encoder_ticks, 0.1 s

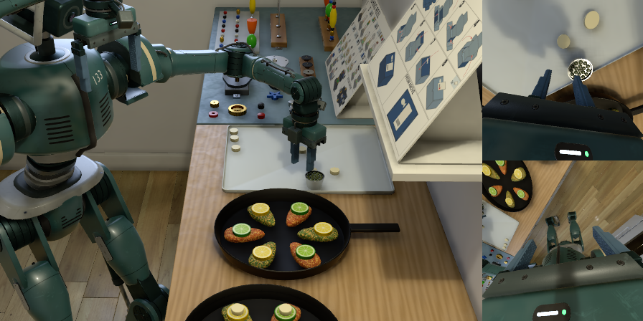R joints 159 15 -117 76 -27 105 -126, 346 -67 475, 0 0 -100, 0 -100 0, 110. L joints 48 73 -44 96 79 -96 102, 429 448 67, 0 -1 -100, 99 -11 0, 42. Torso joints 392. Base. Camera 1304 -783 1014, -56 63 -53, 75 66 -1
3852,2216,720,2912,1744,3246,610,110,2594,2877,1544,3138,2951,959,3203,42,392,0,0,2048

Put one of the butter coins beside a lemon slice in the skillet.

3851,2216,720,2912,1744,3246,609,110,2579,2901,1550,3083,2958,981,3131,42,392,0,0,2048
